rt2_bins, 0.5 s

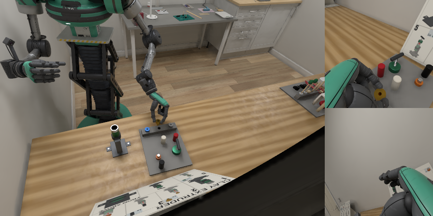R 433 48 353, -27 96 -6, 86 27 43, 96, tips 15 -12 123, 21 106 124, 4 106 125, -13 107 122, -28 104 102. L 468 435 92, 62 -12 -77, -18 -98 1, 9, tips 15 -30 124, 16 -64 125, 7 -44 64, -10 -42 57, -21 -41 52. Camera 995 408 737, -69 5 -73, 1 100 7

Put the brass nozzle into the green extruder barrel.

0 128 128 128 128 128 128 0 128 128 128 128 128 128 128 128 128 128 128 128 128 128 128 150 64 176 131 137 128 255 128 125 127 128 131 127 128 127 127 128 128 128 128 128 128
